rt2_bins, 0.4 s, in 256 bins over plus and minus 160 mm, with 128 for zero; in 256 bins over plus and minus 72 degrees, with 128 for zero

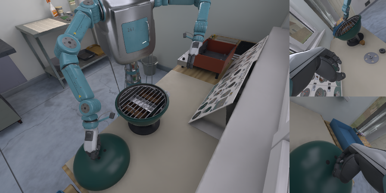R 553 -554 861, 0 -1 -100, 72 -69 1, 0, tips 17 37 106, 19 53 108, 6 43 65. L 480 141 1002, 5 -9 -99, -54 84 -10, 30, tips 15 -24 125, 24 -69 126, 6 -69 125. Base. Camera 947 -547 1492, -60 42 -68, 61 79 -5

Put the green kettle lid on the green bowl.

0 128 128 134 128 128 128 255 128 128 128 128 128 128 128 129 127 128 128 128 128 128 128 176 128 128 128 128 128 128 128 128 128 128 128 128
